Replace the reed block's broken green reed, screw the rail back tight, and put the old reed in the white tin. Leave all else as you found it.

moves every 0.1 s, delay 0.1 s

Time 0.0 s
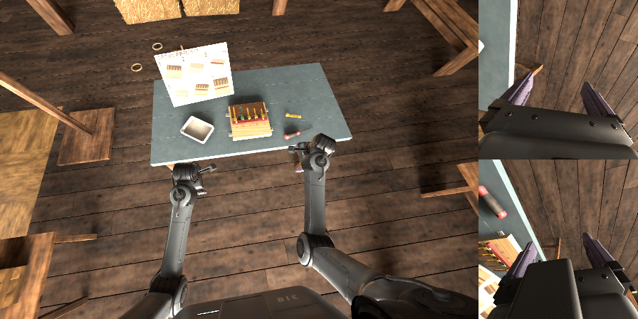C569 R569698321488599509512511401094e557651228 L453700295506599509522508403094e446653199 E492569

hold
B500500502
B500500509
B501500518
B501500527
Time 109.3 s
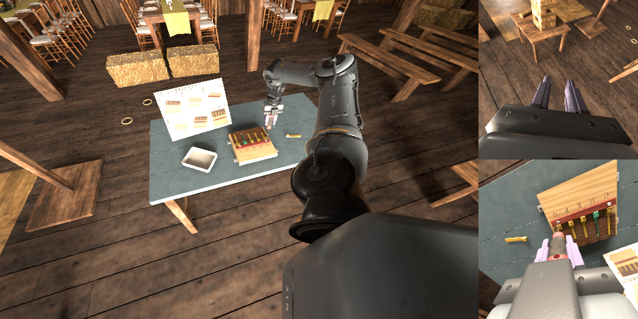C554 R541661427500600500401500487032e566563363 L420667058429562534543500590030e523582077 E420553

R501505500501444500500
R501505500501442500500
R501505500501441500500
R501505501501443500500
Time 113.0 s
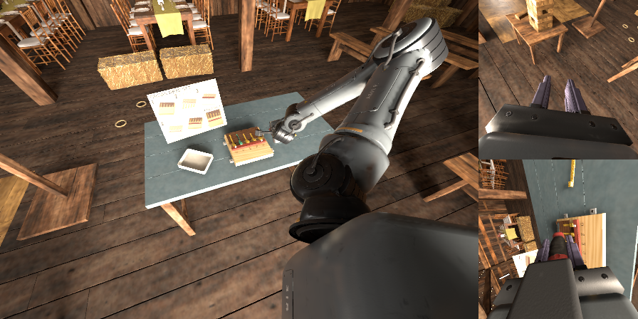C554 R541651404502565576524574437032e586541345 L420667058429562534543500590030e524582077 E420553

B500500470
B500500466
B500500461
B500500457
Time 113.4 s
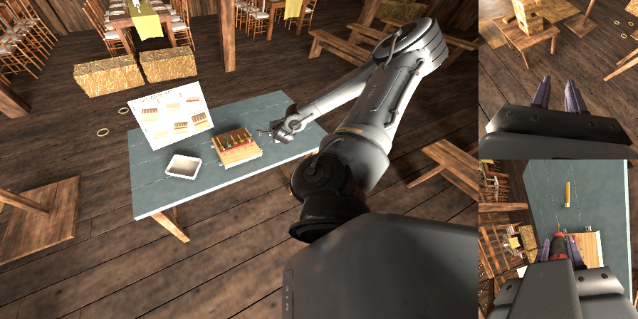C554 R541651404502565576524574437032e585541345 L420667058429562534543500590030e525582077 E420553

B500500453
B500500449
B500499446
B500499442
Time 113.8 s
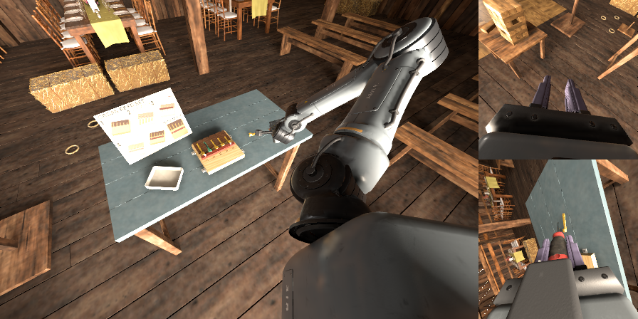C554 R541651404502565576524574437032e584541346 L420667058429562534544500590030e526582077 E420553

B500500438
B500500435
B500500432
B500500430
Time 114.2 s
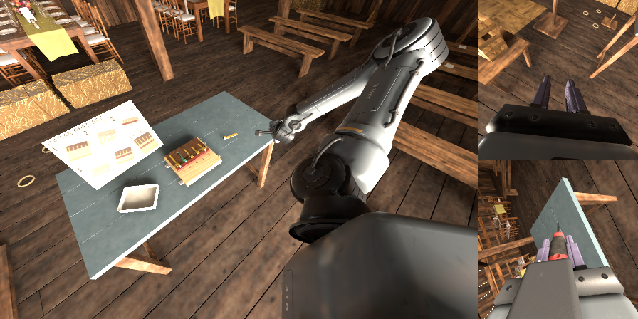C554 R541651404501565576524574437032e584541346 L420667058429562534544500590030e526582077 E420553

B500500427
B500500425
B500500423
B500500420
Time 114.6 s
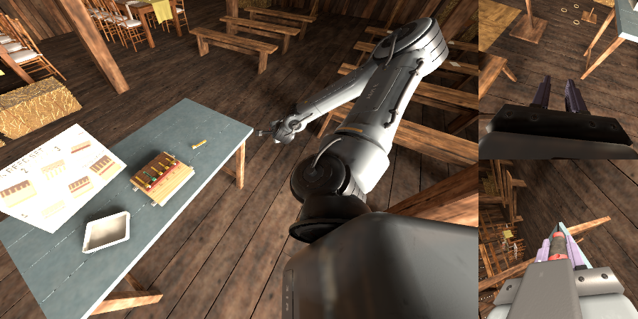C554 R541651404501565576524574437032e583541346 L420667058429562534544500590030e527582077 E420553

B500499418
B500499418
B500500417
B500500416
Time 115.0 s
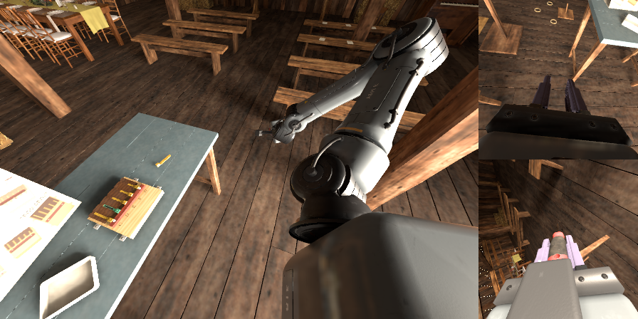C554 R541651404501565576524574437032e583541346 L420667058429562534544500590030e527582077 E420553

B500500415
B500500415
B500500415
B500500415
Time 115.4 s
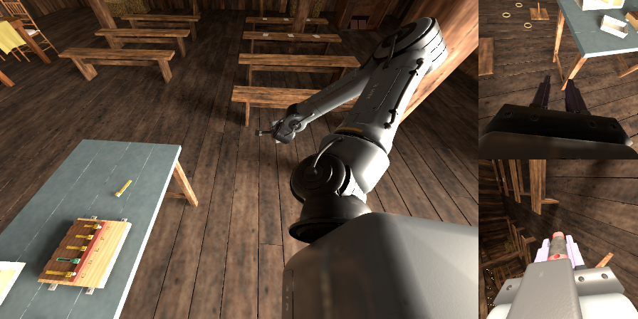C554 R541651404501565576524574437032e583541346 L420667058429562534544500590030e527582077 E420553

B500500415
B501500416
B501499418
B500499419
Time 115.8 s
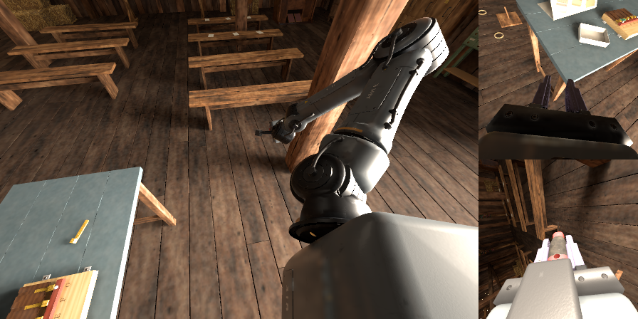C554 R541651404501565576524574437032e583541346 L420667058429562534544500590030e527582077 E420553

B500500420
B500500422
B500500424
B500500426
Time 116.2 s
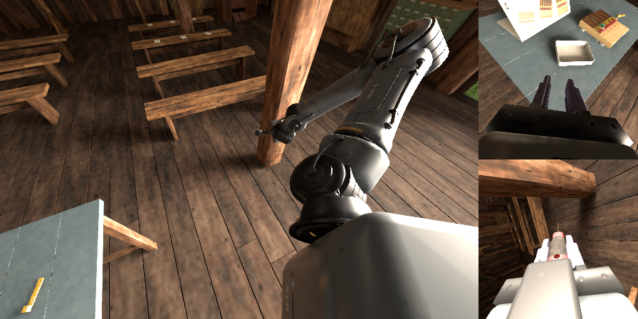C554 R541651404501565576524574437032e583541346 L420667058429562534544500590030e527582077 E420553

B500500429
B500499432
B500499434
B500500437
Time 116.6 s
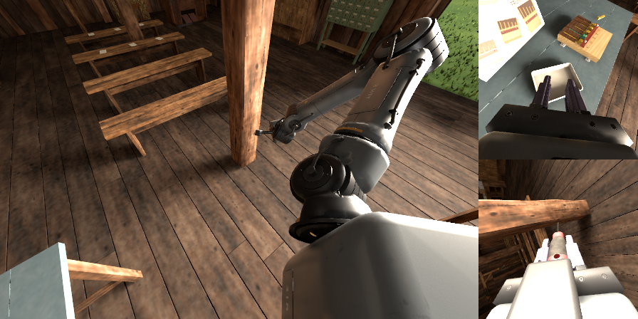C554 R541651404501565576524574437032e584541346 L420667058429562534544500590030e526582077 E420553

B500500441
B500500445
B500500448
B500500452
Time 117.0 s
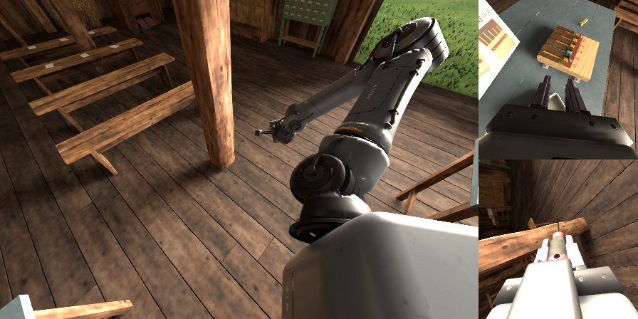C554 R541651404501565576524574437032e584541346 L420667058429562534544500590030e526582077 E420553

B500500456
B500500460
B500500464
B500500469
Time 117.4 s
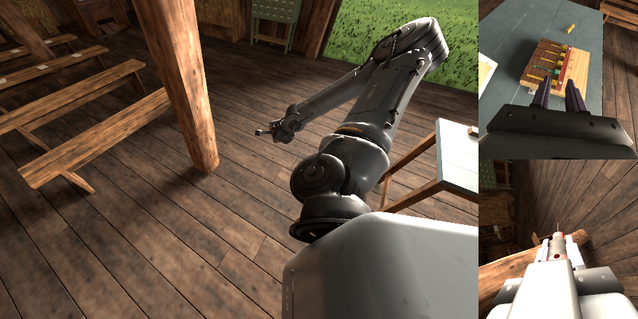C554 R541651404501565576524574437032e585541345 L420667058429562534544500590030e525582077 E420553

B500500474
B500500478
B500500482
B500500487
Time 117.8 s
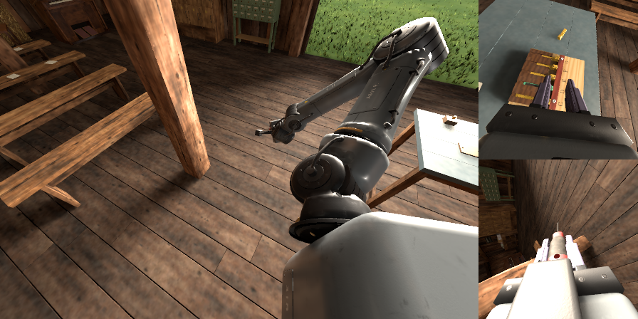C554 R541651404501565576524574437032e586541345 L420667058429562534543500590030e524582077 E420553

B500500492
hold
hold
hold
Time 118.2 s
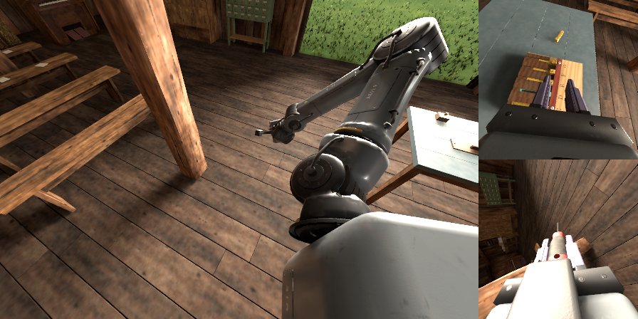C554 R541651404502565576524574437032e587541345 L420667058429562534543500590030e523582077 E420553

hold
hold
E509500
E526500
E549500
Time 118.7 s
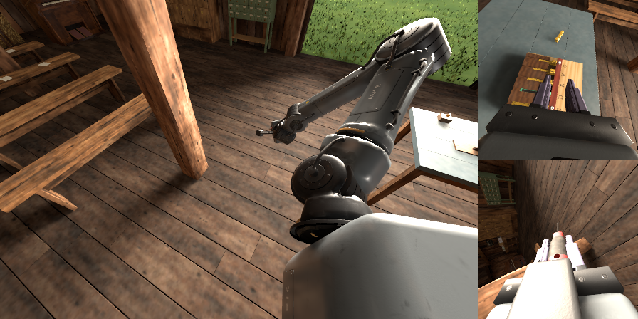C554 R544651403503565576523574437032e589541343 L417667059430562536545500589030e520582077 E421553

E574500
E598499
E620499
E639499
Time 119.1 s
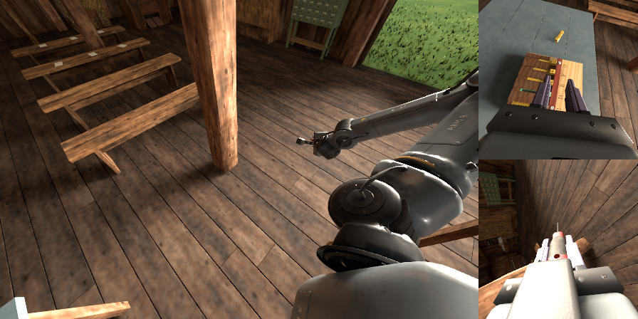C553 R599651378528565571501574433032e622541307 L366667095445562557572500569030e469582078 E440553

E654500
E666500
E674500
E677499
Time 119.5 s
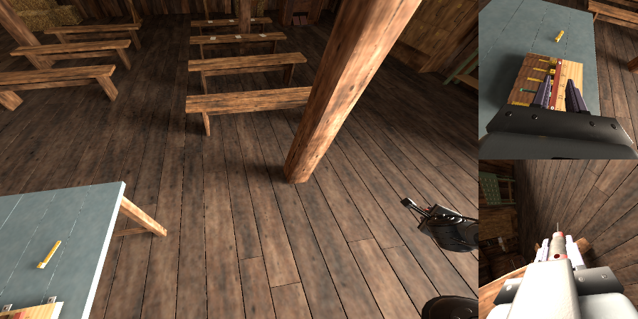C553 R671651280566565538458574447032e644542211 L312667208493562578600500509030e381582130 E479553

E675499
E670499
E660500
E646500
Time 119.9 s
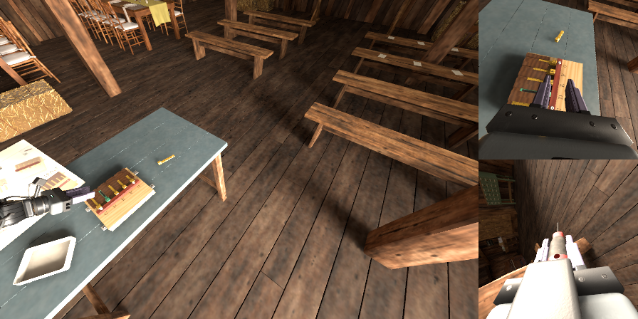C553 R659651145574565481433574491032e591542114 L350667342550562561577500437030e346582238 E524553

E628500
E608499
E584499
E559500
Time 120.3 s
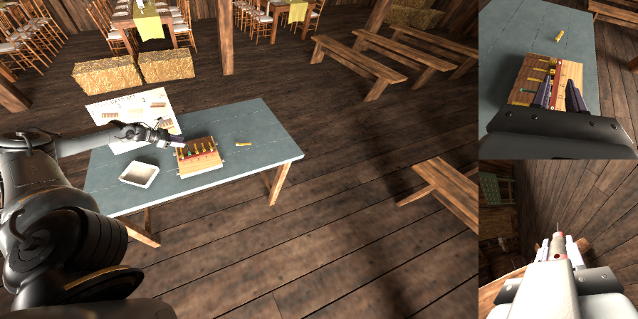C553 R591651072553565445439574528032e516542082 L433667403574562526532500405030e374582317 E555553

hold
hold
hold
hold
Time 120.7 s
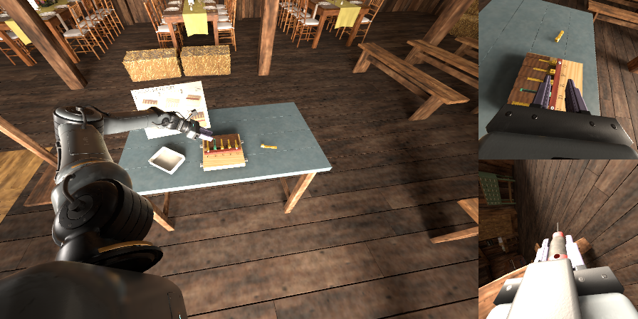C553 R566651060543565437444574537032e494542081 L461667411577562514517500402030e389582335 E564553

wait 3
R500501500 L500501500
R500505500e500505500 L500506500e500506500
R500513500e499514500 L500513500e500514500
R500521500e501520500 L500521500e500519500
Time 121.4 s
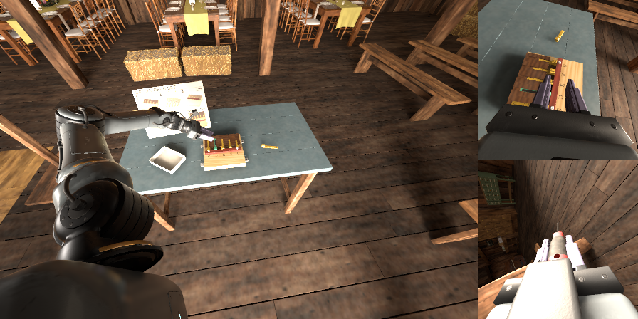C553 R565652059543565437444574537032e494542081 L461668411578562514517500401030e390582335 E564553

R500525500e503523500 L500525500e501523501
R500526500e503524499 L500527500e502524501
R500522500e501522499 L500523500e501522500
R500518500e499519500 L501518500e500518500
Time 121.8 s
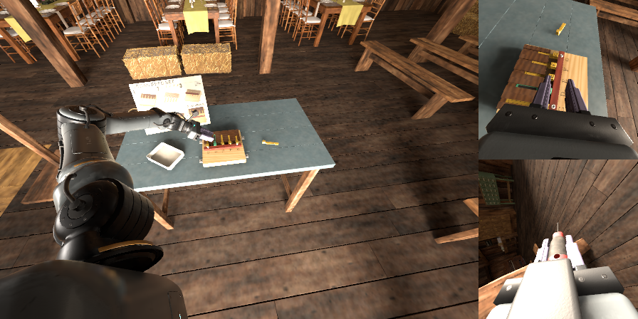C553 R565653059543565437444574537032e495542080 L461669411577562514517500402030e390583336 E564553

R500513500e496516502 L500513500e498517498
Re495509502 L500506499e497510498
hold
hold
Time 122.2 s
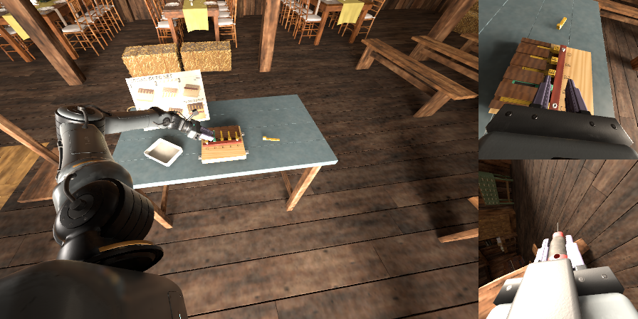C553 R565651059543565437444574537032e493541081 L461667411578562514517500401030e390582335 E564553

hold
hold
hold
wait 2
L505502501
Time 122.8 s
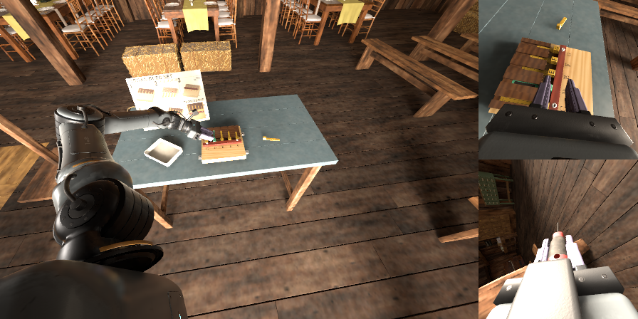C553 R565651059543565437444574537032e493542081 L461667411578562514517500401030e390582335 E564553

L511505501
L519509502500501500500
L526513503
L526513503500501500500
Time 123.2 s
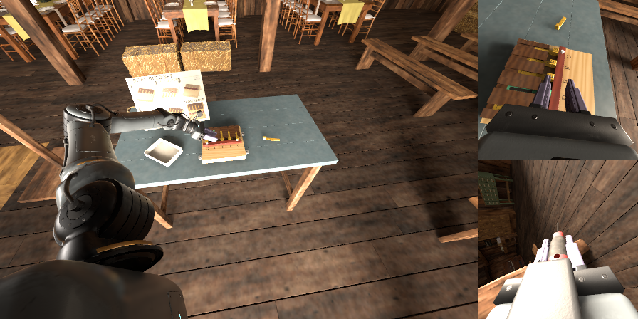C553 R565651059543565437444574537032e493542081 L467670412578562513516500401030e393583338 E564553

L521511503e521497514
L517510503e527490518
L517512502500501500500e535490520
L518513501
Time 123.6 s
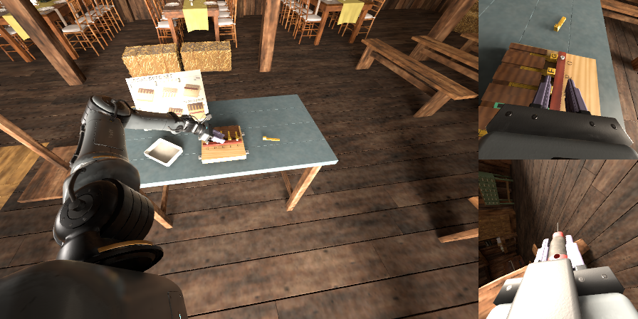C553 R565651059543565437444574537032e493542081 L477675413578562512515500401030e403581345 E564553

L514510500
L507507500
L502503500
L501500500
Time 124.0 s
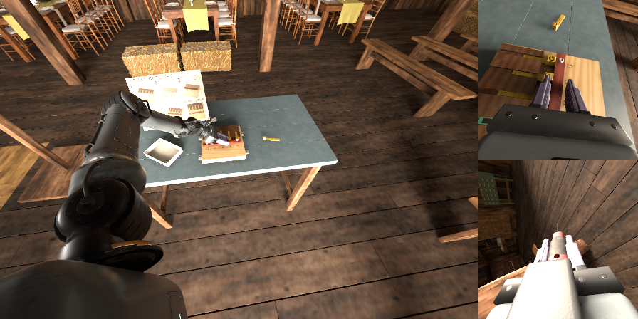C553 R565651059543565437444574537032e493542081 L482679413578562511515500401030e415581350 E564553

R500500500
L500500500500500500470
hold
hold
hold
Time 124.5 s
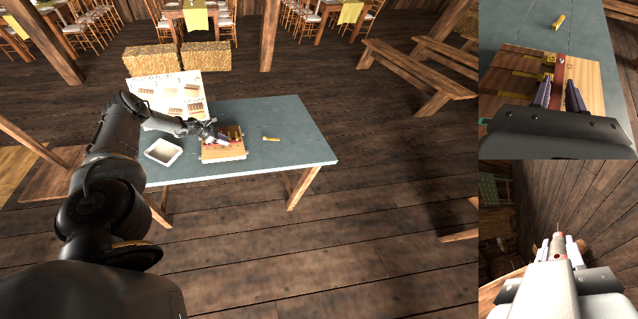C553 R565651059543565437444574537032e493542081 L482679413578562512515500401030e415581350 E564553

hold
hold
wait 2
L500499500
L500497500
